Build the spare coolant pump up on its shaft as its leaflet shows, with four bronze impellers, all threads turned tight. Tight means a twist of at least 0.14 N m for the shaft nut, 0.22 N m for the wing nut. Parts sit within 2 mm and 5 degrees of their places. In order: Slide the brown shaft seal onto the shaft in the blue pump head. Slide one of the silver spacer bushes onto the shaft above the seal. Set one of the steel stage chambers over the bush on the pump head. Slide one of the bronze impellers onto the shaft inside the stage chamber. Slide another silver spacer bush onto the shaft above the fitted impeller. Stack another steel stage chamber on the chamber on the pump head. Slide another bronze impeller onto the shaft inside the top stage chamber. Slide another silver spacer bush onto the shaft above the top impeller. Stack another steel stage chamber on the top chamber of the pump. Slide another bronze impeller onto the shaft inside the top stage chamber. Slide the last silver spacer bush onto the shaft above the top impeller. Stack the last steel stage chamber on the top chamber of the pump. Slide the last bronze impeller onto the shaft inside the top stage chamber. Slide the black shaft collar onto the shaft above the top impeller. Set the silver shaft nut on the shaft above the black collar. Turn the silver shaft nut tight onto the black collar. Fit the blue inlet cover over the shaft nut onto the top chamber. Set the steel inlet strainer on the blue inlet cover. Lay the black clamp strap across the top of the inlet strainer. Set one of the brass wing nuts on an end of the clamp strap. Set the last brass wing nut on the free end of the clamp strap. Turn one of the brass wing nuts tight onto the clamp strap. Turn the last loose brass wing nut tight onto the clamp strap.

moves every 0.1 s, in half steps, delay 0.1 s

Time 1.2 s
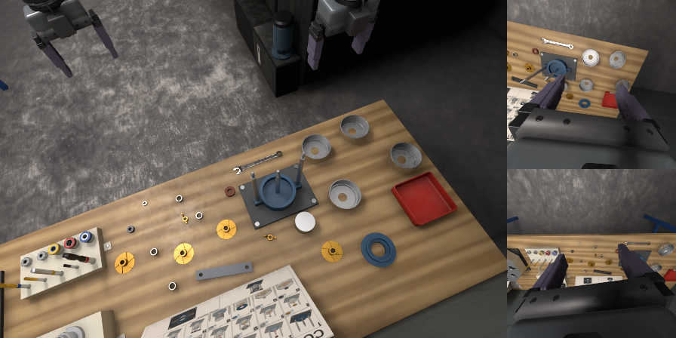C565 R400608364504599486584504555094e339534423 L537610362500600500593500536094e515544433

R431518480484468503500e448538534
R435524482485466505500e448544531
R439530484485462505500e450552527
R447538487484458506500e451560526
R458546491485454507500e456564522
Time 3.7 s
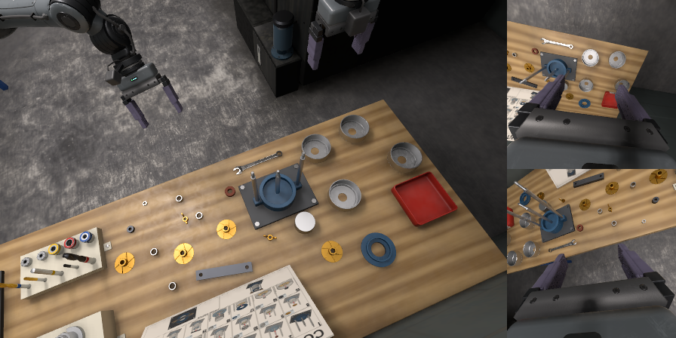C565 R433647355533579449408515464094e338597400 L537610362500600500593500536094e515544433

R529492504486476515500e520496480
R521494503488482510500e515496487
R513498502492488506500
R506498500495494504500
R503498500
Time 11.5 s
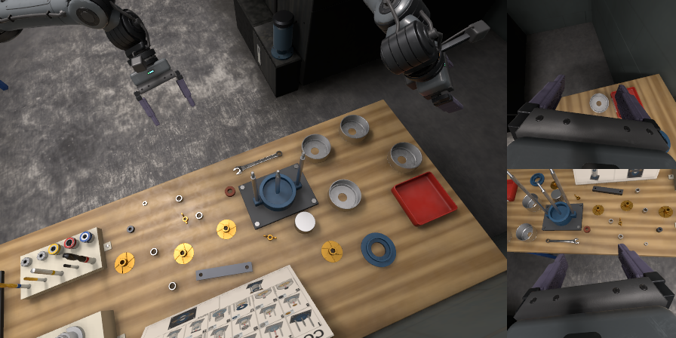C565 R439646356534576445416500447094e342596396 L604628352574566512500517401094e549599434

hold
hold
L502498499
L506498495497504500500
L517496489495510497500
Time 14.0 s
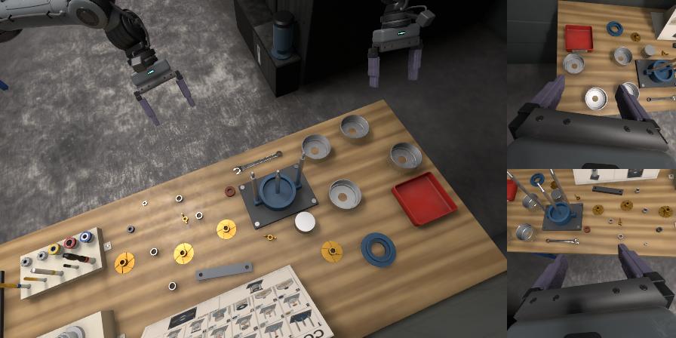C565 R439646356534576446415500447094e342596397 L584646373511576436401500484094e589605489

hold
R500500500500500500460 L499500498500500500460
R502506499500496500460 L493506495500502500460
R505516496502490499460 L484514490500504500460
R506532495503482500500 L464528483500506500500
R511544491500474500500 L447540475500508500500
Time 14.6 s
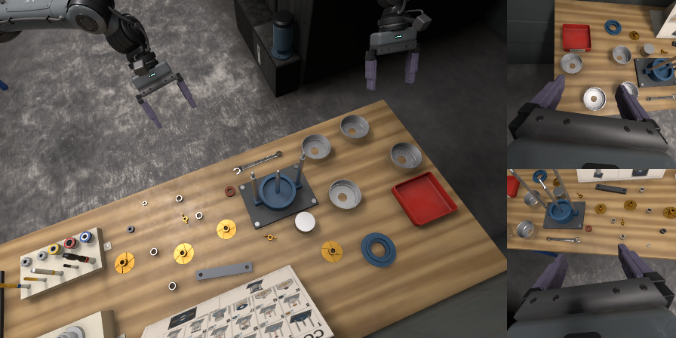C565 R440650356538577449420500440082e340597398 L580649371509577436401500486080e589607487

R515554490499468498465 L433550468500510500460
R515560490499464498500 L426556463500512500460
R514564488500462500500 L424560460500512500467
R514562488500462500500 L425560461500512500500
R515562490499462498500 L423558463498514501500
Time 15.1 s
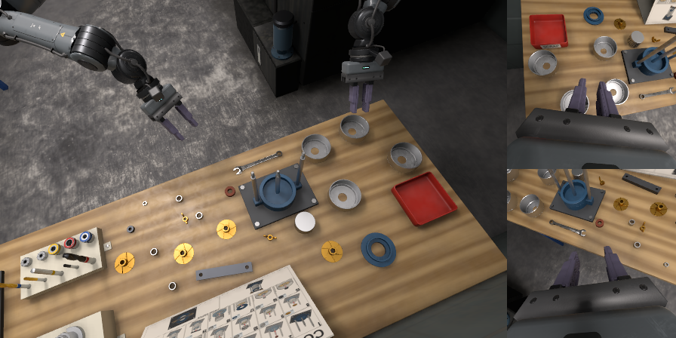C565 R445666353553577464444500417047e337603402 L560665361502577436400500497019e582615476

R516564491499462498500 L425560464500514500500
R515562490500464500500 L425560464500512500500
R514560488500464500500 L425556461500512500500
R513562491500464500500 L426556463500512500500
R512560492500464500500 L429554466498512501500
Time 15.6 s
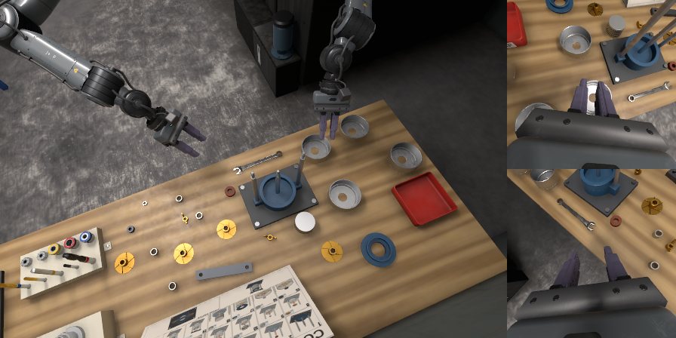C565 R449684350562577485476500403047e344610399 L539681350494577436400500509019e572624465

R510550494500470500500 L443546473498510501500
R508538494500476500500 L455536478499506498500
R505528496500484500500 L469522485499504498500
R503516497500490500500 L479514491500504500500
R502508499 L493506495
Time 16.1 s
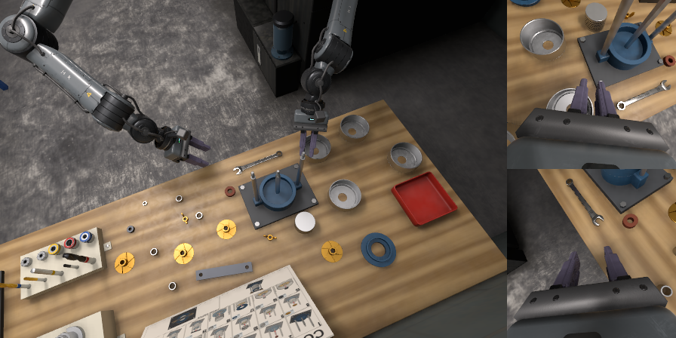C565 R450693349564577498497501400047e352613395 L528690345490577437401500516019e564627458

hold
hold
L498500501
hold
hold
B503501500
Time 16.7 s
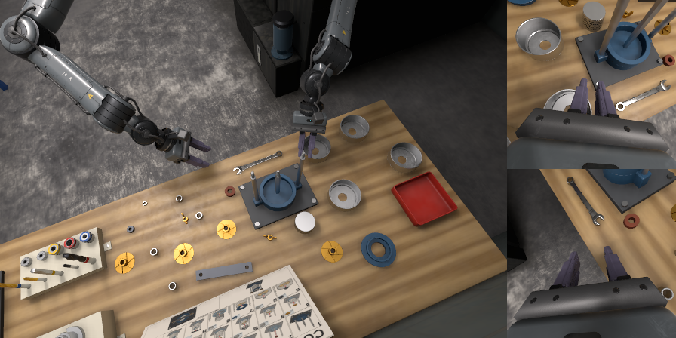C565 R451694348564577498497500400047e352613395 L528690344490577437401500516019e564628458

B514503500
B529506500
R506496492 B543509500
B550511500
B549511500
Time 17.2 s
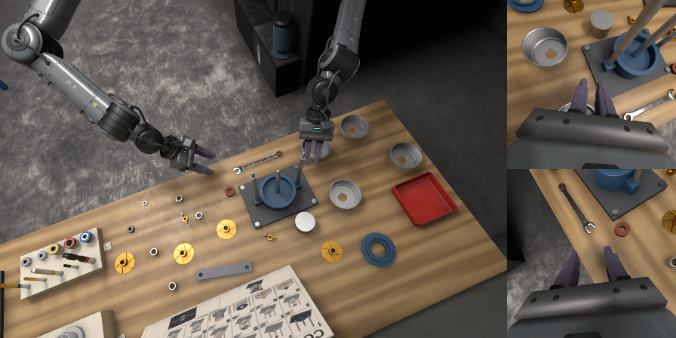C565 R457694339564577498497501400047e358613385 L534691335490577437401500516019e570628449

B541509500
B528506500
B512503500
hold
hold
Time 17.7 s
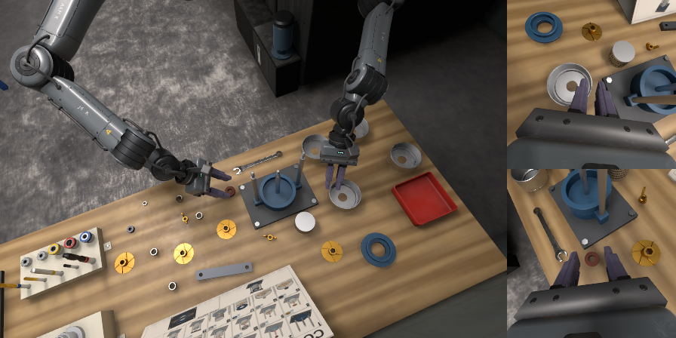C565 R468693322564577498497500400047e369613369 L545690318490577436401500516019e581628432

hold
hold
hold
hold
hold
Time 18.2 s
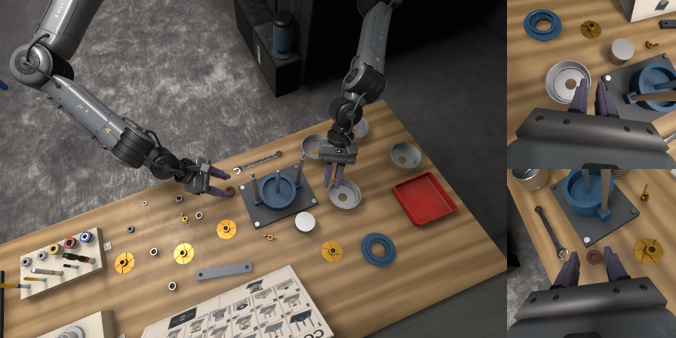C565 R468694323564577498497500400047e369613369 L544690319490577437401500516019e581628433

hold
R506508498 L499504490
R512518498 L499512483
R514530498 L497526481
R513538497 L497538484
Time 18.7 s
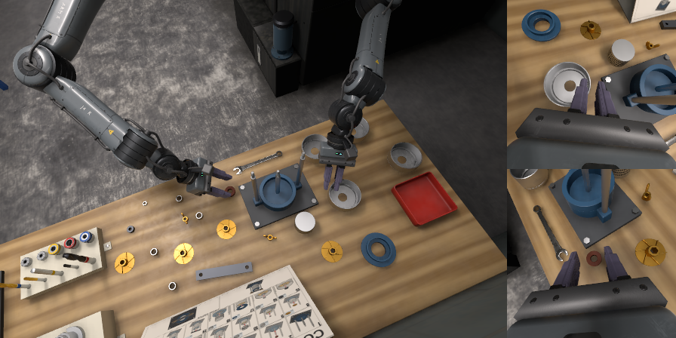C565 R469696323564577498497501400047e371615368 L544692316490577436401500516019e578628430

R509532498 L498534491
R503520500 L500522497
R500510500 L500510500
hold
hold
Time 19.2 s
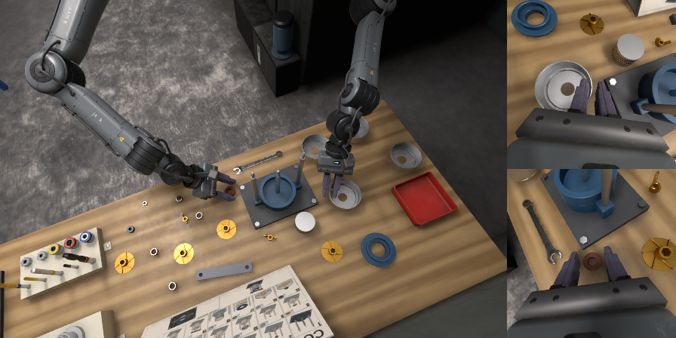C565 R471703323564577498497501400047e374618368 L544699315490577437401500516019e576630429

hold
R500500500500500500460 L501502502500500500482
R500500500500500500460
R500500500500500500460 L500500500
hold
R500500500500500500465
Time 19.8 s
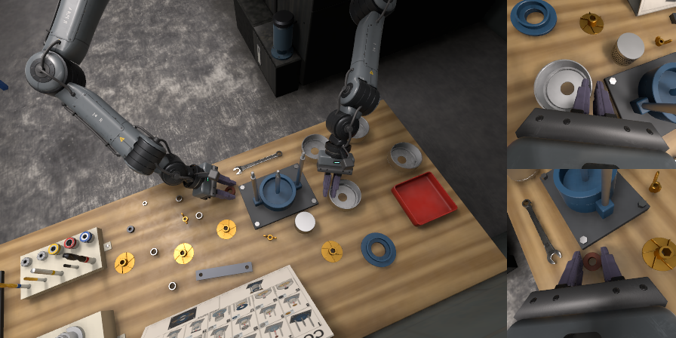C565 R471703323564577498497501400033e374618368 L544699315490577436401500516006e576630429

hold
R500498500
R500488500 L500494500
R502472499 L500484500
R514450501500508500500 L500468500
R528430502500518500500 L498454501
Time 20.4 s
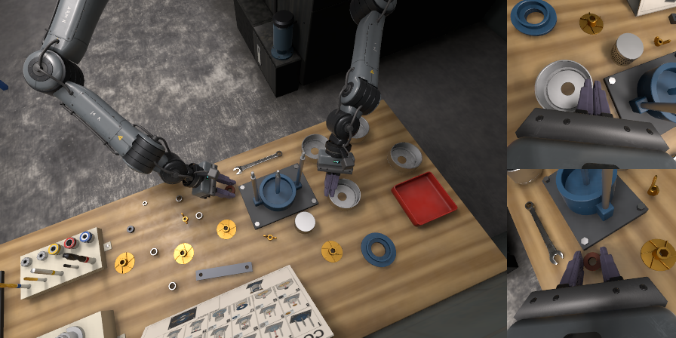C565 R471698323564577498496501400033e372616368 L544697315489577437401499516005e577629430

R542422506500528500500 L492442515499502498500
R552422508500534500500 L487440527
R556424510500536500500 L484440537500504500500
R553424507500536500500 L481436540500504500500
R552422500499538498500 L478432539499504498500
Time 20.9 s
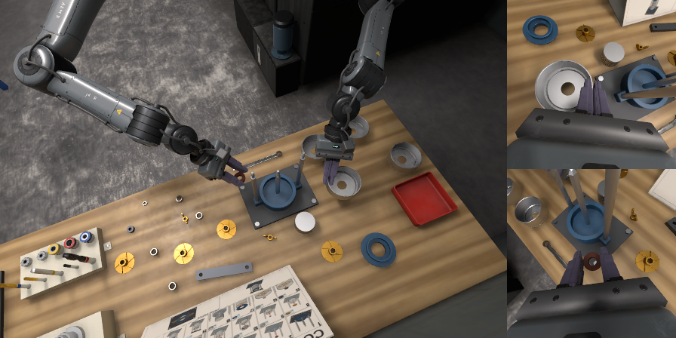C565 R482679325561577482471500404033e372613367 L541683321488577437402500517005e582626433

R550426497500538500500 L478434539499504498500
R550426491500536500500 L480434541500504500500
R549432484500536500500 L481434540500504500500
R549442477500536500500 L480434538500504500500
R548456473500534500500 L479438537500504500500
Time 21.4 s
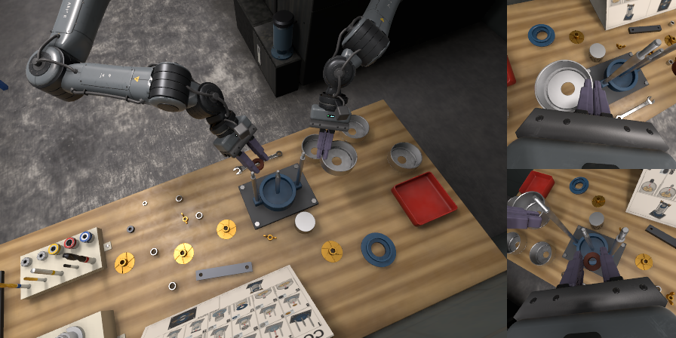C565 R497657323550576459437500423033e391608358 L534664333486577437402500521005e589619437

R545472472500528500500 L482442534499504498500
R536488474500520500500 L485450531
R524500482500514500500 L487460524500502500500
R514508488500508500500 L489470518500504500500
R508508494 L493478511
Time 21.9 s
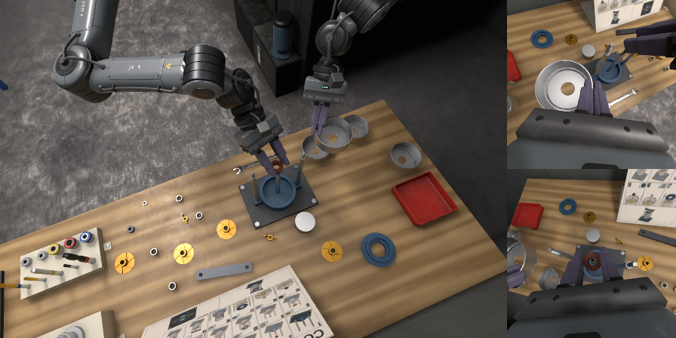C565 R507653317541577450422500437033e405606356 L530651342484576437403499524005e591615436

R502506499 L495484507
hold
hold
hold
R500512500
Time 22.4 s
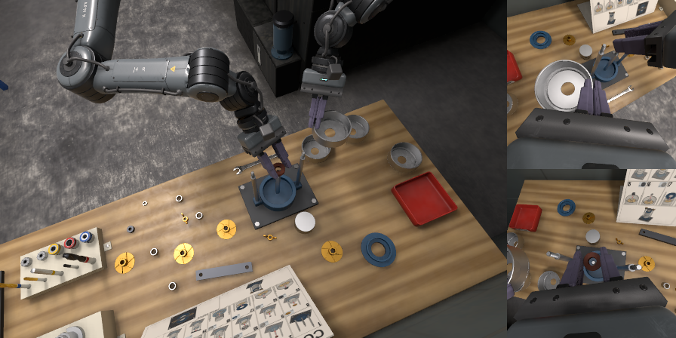C565 R507654316540577450422501438033e405607356 L529648343484576438403500525005e591614436

R500524500
R500536500 L500498500500500497500
R497540500498502501500
R499534498
R500530500500500500500
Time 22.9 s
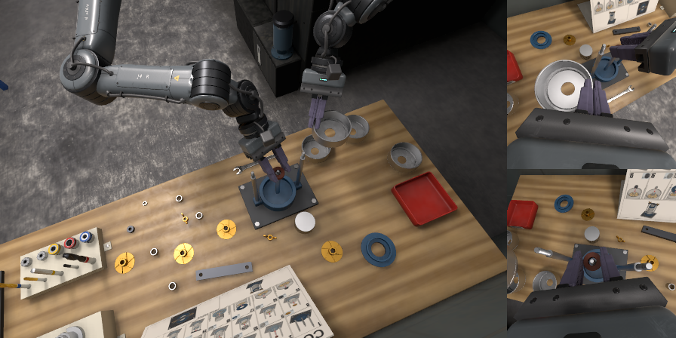C565 R507662316540577449421500438033e404611357 L529648343484577438403500525005e591614435

R500540500
R500556500
R500570500
R500574500
R500576500
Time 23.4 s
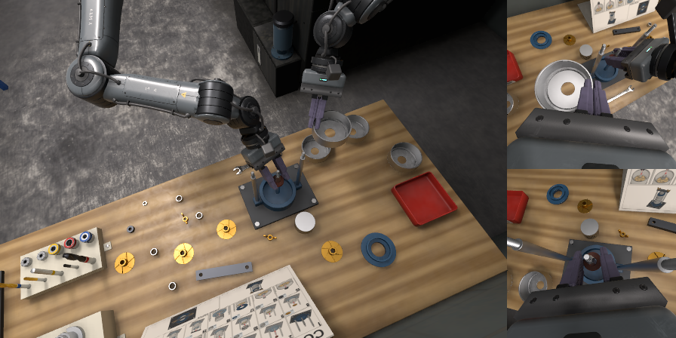C565 R507674316540577450421500438033e404615359 L529648343484577438403500525005e591614435

R500572500
R500558500
R500542500
R500526500
R500514500
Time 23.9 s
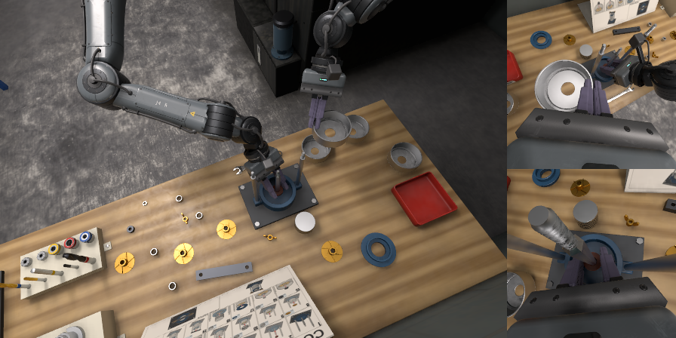C565 R507692316540577449421500438033e404622361 L529648343484577438403500525005e591614435

hold
R500502500
hold
hold
R502500499500500500511
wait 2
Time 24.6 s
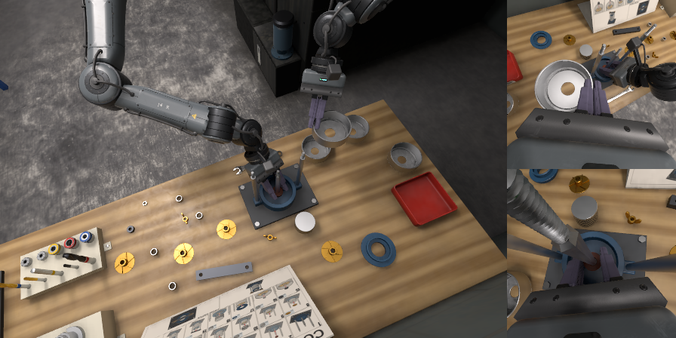C565 R507694316540577449421500438038e404623362 L529648343484577438403500525005e591614435

R500500500
R498498501
R494490505
R489480512
R478466524
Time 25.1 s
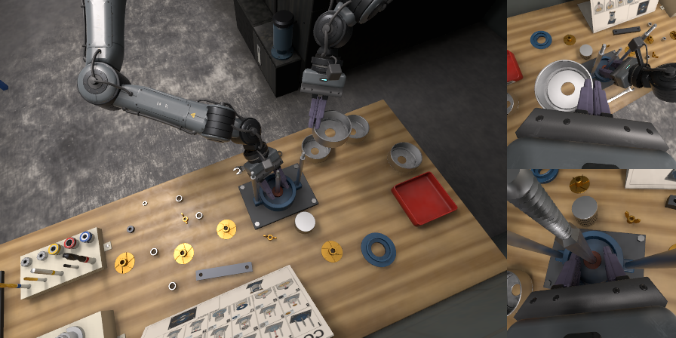C565 R506692318540577450421500438044e402622361 L529648343484577438403500525005e591614435

R466458531e461480497
R446472533
R427490525
R411504513
R402510499500502500500
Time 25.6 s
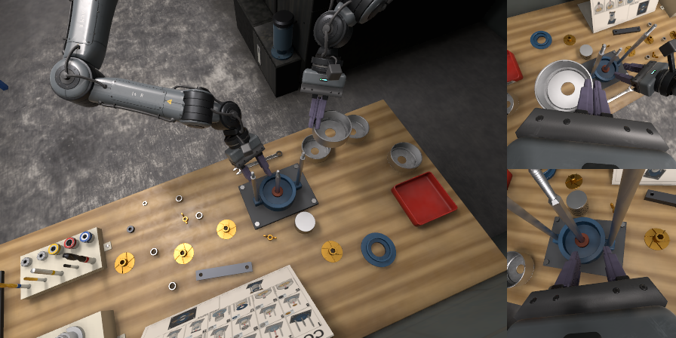C565 R489686325540577449421500438044e385618363 L529648343484577438403500525005e591614435

R396514492
R394514490500502500500
R396512489
R397512488500502500500
R396512486
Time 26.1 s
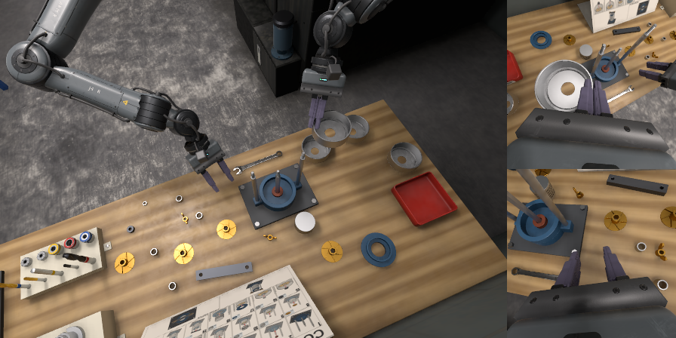C565 R463689322539577449420500440044e365613371 L529648343484577438403500525005e591614435

R396512489500502500500
R399512489
R406512491500502500500
R418510491
R435508492
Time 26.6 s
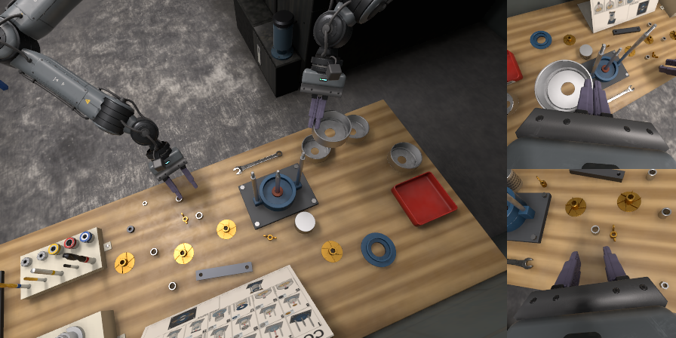C565 R434693319538577448419500441044e346604386 L529648343484577438403500525005e591614435

R458504494
R476502497
R490502498
hold
hold
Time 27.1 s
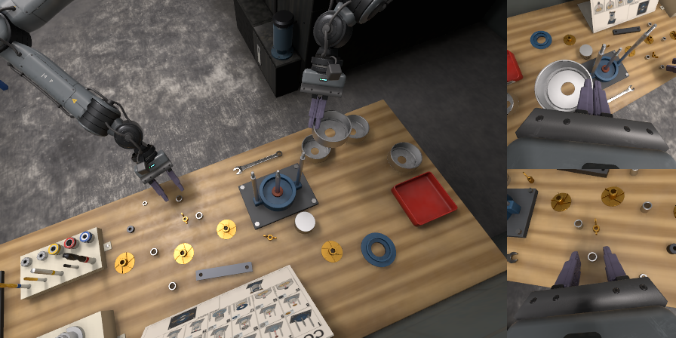C565 R427694318538576448419500441044e343602388 L529648343484577438403500525005e591614435

hold
R506506495
R509516489
R511530488
R509538489
R506532492
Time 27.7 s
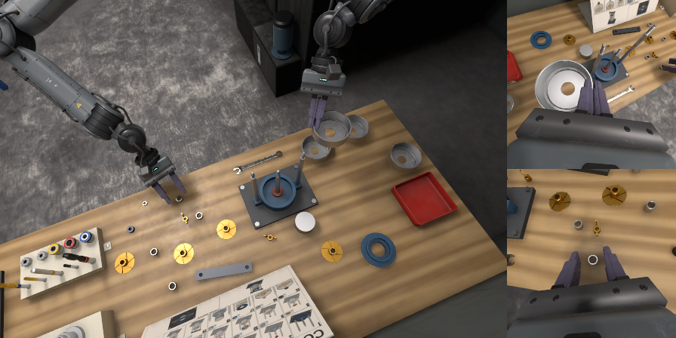C565 R429697316538577448419500441044e346605386 L529648343484577438403500525005e591614435

R502522496
hold
hold
hold
hold
R500500500500502500460
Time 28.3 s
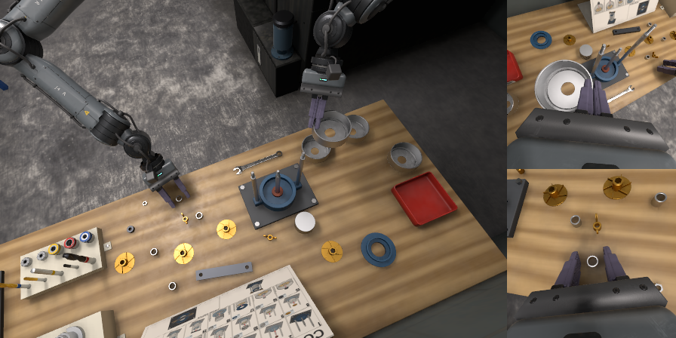C565 R429702315538577448419500441044e348608385 L529648343484577438403500525005e591614435

R500500500500500500460
R500500500500500500460
hold
R502500499500500500469
Re503496495
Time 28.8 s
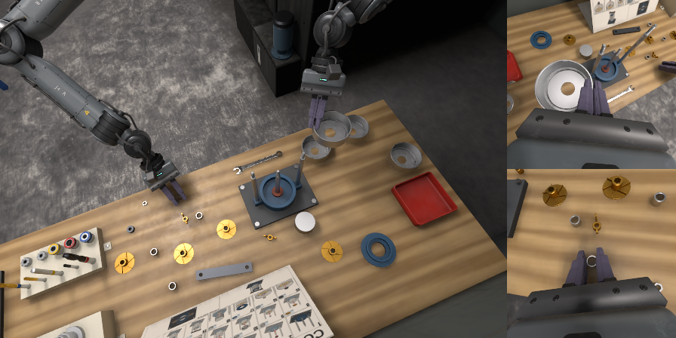C565 R429703315537577448419500442020e348608385 L529648343484577438403500525005e591614435

R500498500
R500488500
R503476500
R517460501
R535450504
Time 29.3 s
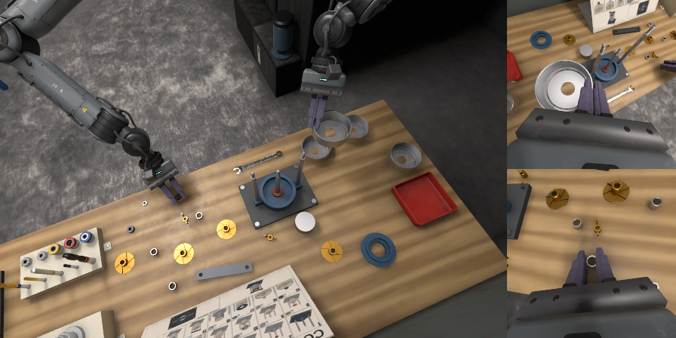C565 R430699316537577448419500442020e347606385 L529648343484577438403500525005e591614435

R562446508
R581448512502498499500
R591446511 L503498500
R591446511500498500500
R591446514e552502453
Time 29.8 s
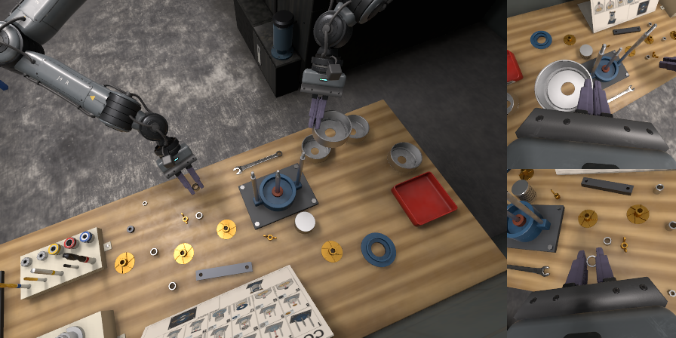C565 R452683319538577448420500440020e355607377 L529648343484577438403500525005e591614435

R590446513500498500500
R591446511
R591446511501498502500
R590444510
R589444506500498500500
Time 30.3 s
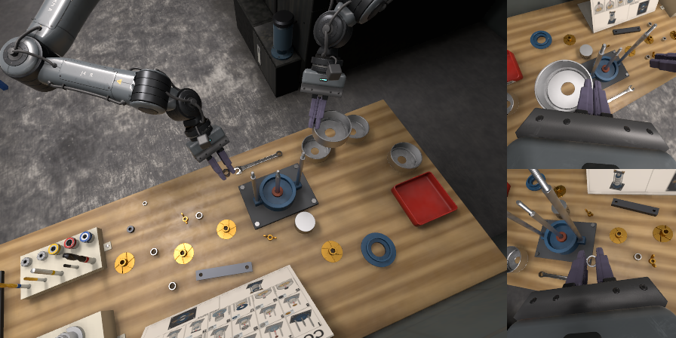C565 R477668323539577449421500439020e374606364 L529648343484577438403500525005e591614435

R592444500
R590448494
R585454485e587476470
R574464476500498500500
R559476473
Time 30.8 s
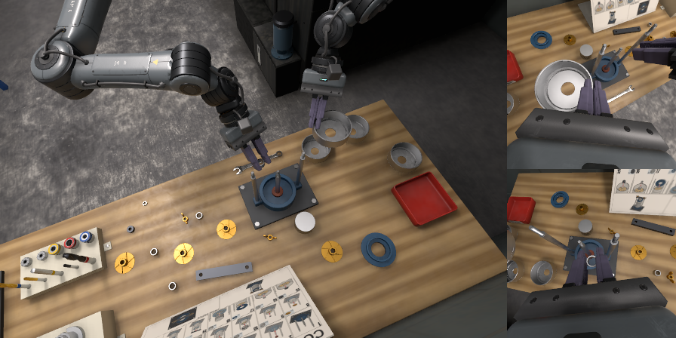C565 R500654320540577450422500438020e398602355 L529648343484577438403500525005e591614435

R543486476
R528496484
R515504490
R506506495
R500506497
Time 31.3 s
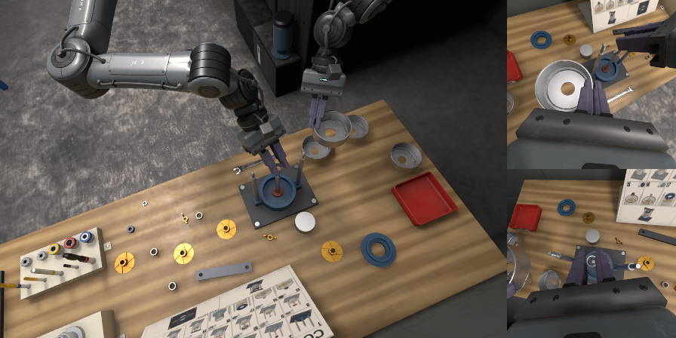C565 R507653316540577450422500438020e405601354 L529648343484577438403500525005e591614435

hold
hold
hold
R500512500
R500528500
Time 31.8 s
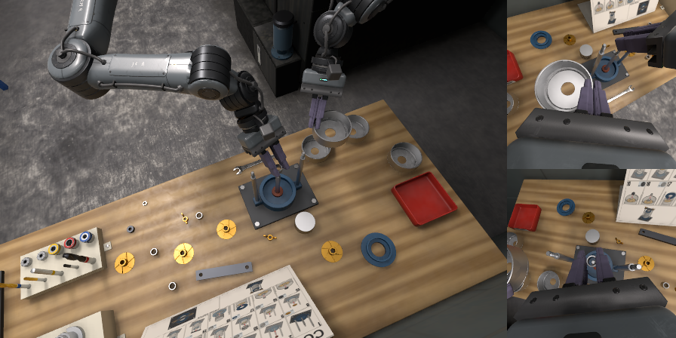C565 R507655316540577450422500438020e405602355 L529648343484577438403500525005e591614436

R498538501
R498540501
R499540498
R500538497
R500556500
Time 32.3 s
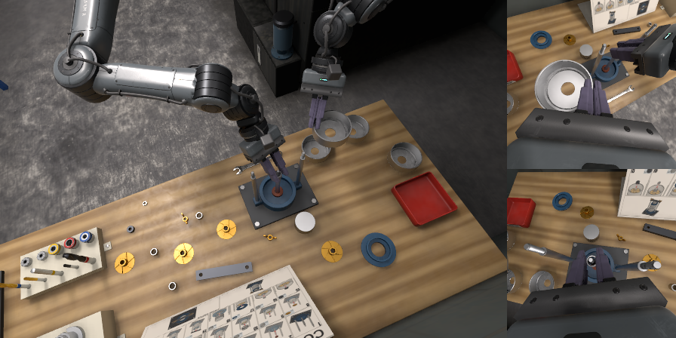C565 R507666316540577450422500438020e404607356 L529648343484577438403500525005e591614436

R500572500
R500582500
R500582500
R500568500
R500552500
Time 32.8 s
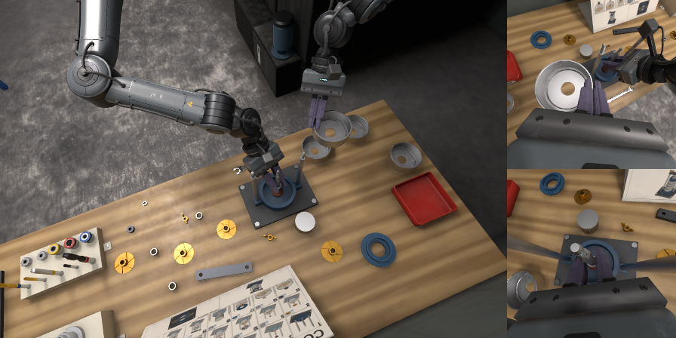C565 R507687316540577450422500438020e404616359 L529648343484577438403500525005e591614435

R500534500
R500518500
R500506500
hold
hold
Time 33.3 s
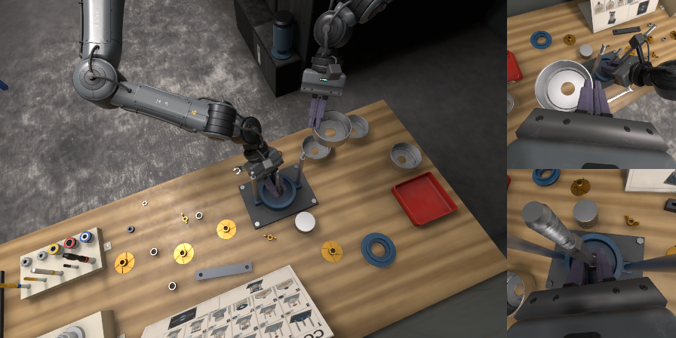C565 R507692316540577450422500438020e405618359 L529648343484577438403500525005e591614435

R500500500500500500513
hold
hold
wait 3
R498494501
R494486508
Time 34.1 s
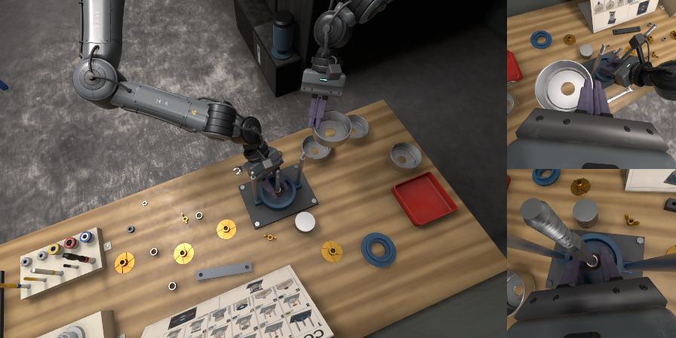C565 R507692316540577450422500438033e405618359 L529648343484577438403500525005e591614436

R486476517 L494496500
R477466528 L482494500
R465468536500498500500 L460492500499498498500e487482472
R454484539500494500500 L438488498e481460456
R449502523500492500500 L418484494e471446441
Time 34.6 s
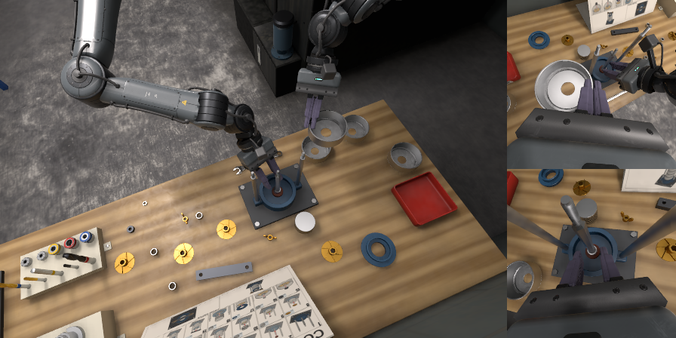C565 R501684324541576450423500437033e394615360 L523647343485577437403500524005e588609430

R446512499500492500500 L406484488500498500500e453442430
R441516471500492500500 L403488475e440444427
R433518449500492500500 L408494457e429458432
R430518433500492500500 L427502442499502498500
R432518427500492500500 L447508429
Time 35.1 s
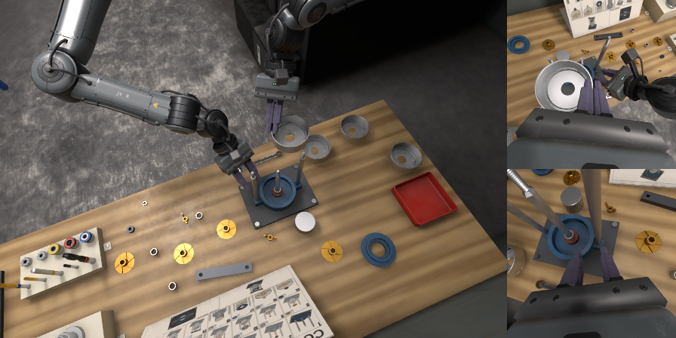C565 R486688320544576453427500432033e382613363 L500645337485577438403500523005e575598414

R439516426500494500500 L476510429499502498500
R445516426500494500500 L501510439
R454512434e496488498 L512510458
R465510446500496500500 L510510475
R473506460 L508508488
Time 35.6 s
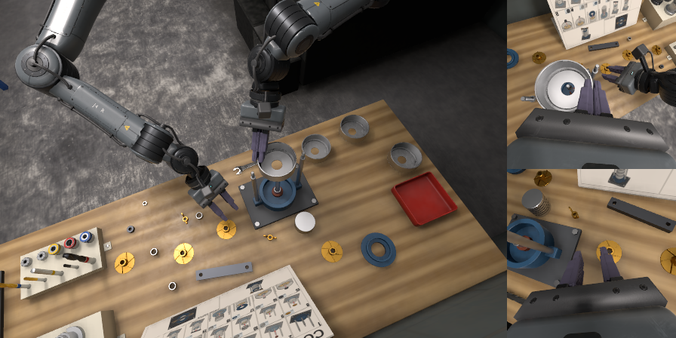C565 R469692298547577456431500427033e376610364 L494648320485577438403501524005e564598407

R482506476 L503506497
R491502487
hold
hold
hold
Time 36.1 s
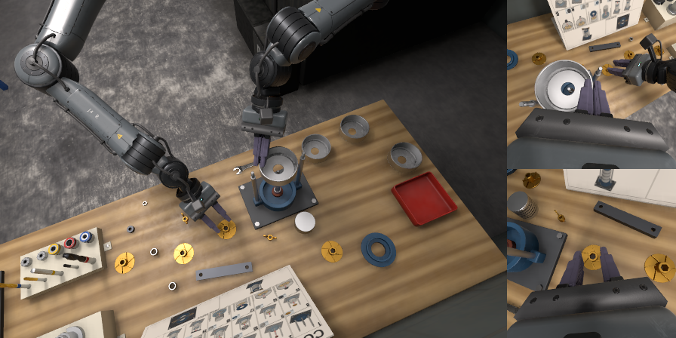C565 R465693293547577456432500427033e376610364 L494650319485577437403501524005e564599407

R505506496 L502510499
R509514489 L502526499500500500500
R512524490500502500500 L502546499
R512530490500504500500 L500564500
R508528494 L498574501
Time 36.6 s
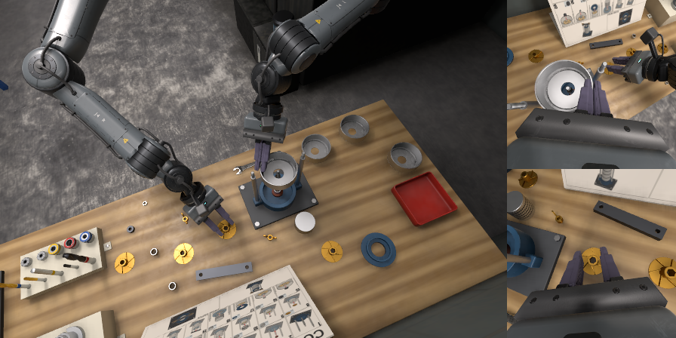C565 R468698291547577456431500428033e381613363 L494660319485577438403500524005e564604408

R502518496 L500576500
L500576500
L500574500
L500566500
R500500500 L500552500
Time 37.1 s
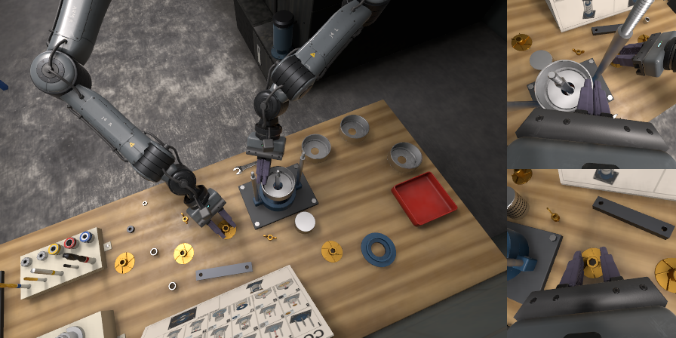C565 R468701291546577456431500428033e382614363 L494679319485577438403500524005e563612410

L500534500
L501520502
L500512500
L500508500
L500504500
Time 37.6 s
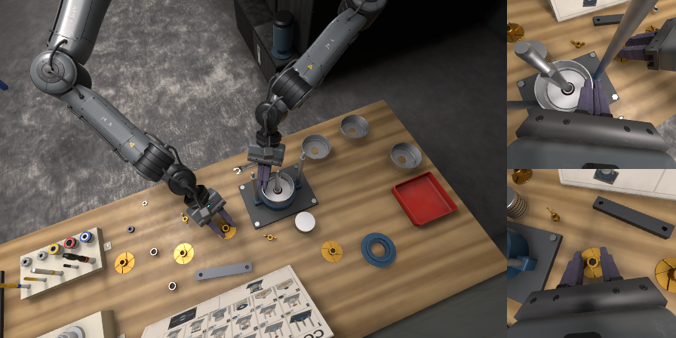C565 R468701291546577456431500428033e382614363 L494687319485577437403500524005e562616411

hold
hold
hold
R499500498500500500467 L502500499500500500511
hold
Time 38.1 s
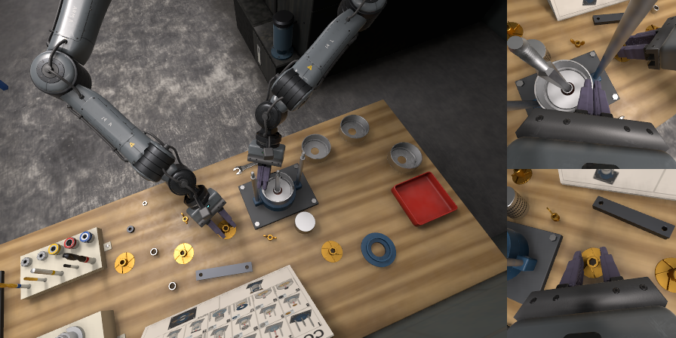C565 R468701291546577456431500428033e382614363 L494687319484577438403500524005e562617411

hold
hold
hold
hold
R500498500
R501488502 L500492500
